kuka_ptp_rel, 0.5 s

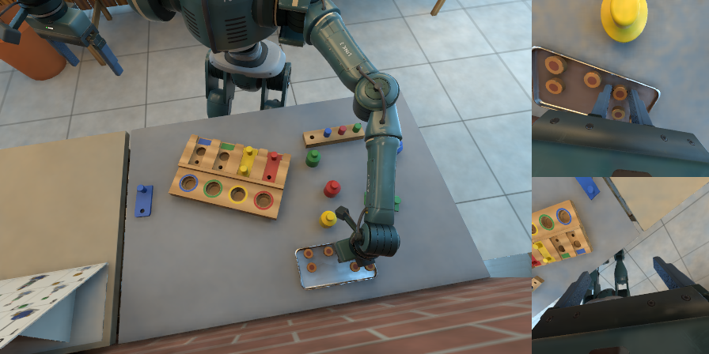R joints 137 49 -106 111 -55 98 -120, 364 -203 315, 0 0 -100, 0 -100 0, 110. L joints 86 46 -105 38 -77 77 -156, 566 500 22, 0 -1 -100, -54 84 -1, 32. Torso joints 390. Base. Camera 694 323 728, -36 -13 -92, -28 96 -3

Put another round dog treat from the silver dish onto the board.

L: PTP_REL {A1 -0.07, A2 -0.09, A3 0.03, A4 -0.17, A5 0.03, A6 0.04, A7 -0.56}
L: GRIP(17.8)
